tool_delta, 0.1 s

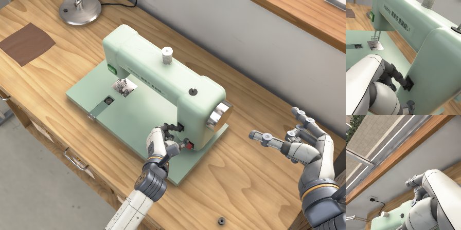R 186 581 315, -64 18 75, 76 30 57, 72, tips 15 -12 123, 15 106 124, 6 44 74, -10 41 66, -21 39 60. L 22 949 478, 66 57 49, 59 1 -80, 18, tips 15 -24 124, 15 -69 125, 6 -43 75, -10 -40 66, -21 -39 59. Camera 1101, 0 87 50, 100 0 0

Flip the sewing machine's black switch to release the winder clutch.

R500500500500500500499t500500500i500500500m500500500r500500500l500500500 L500500502499500500501t500500500i500499500m501500499r500500500l500500500
